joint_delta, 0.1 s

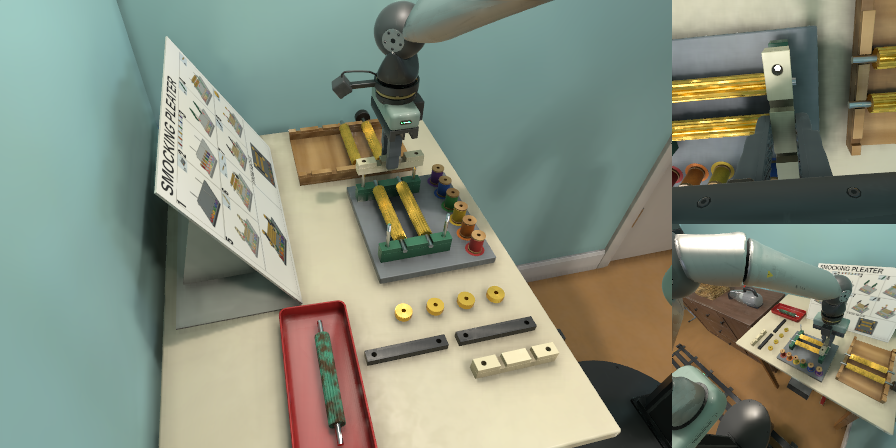R joints 38 40 2 80 -1 60 -36, 525 -359 105, 0 0 -100, -1 -100 0, 17. Torso joints 459. Camera 761 275 612, -15 -69 -71, -98 22 -1

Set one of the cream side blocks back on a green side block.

R500501500502500497500483
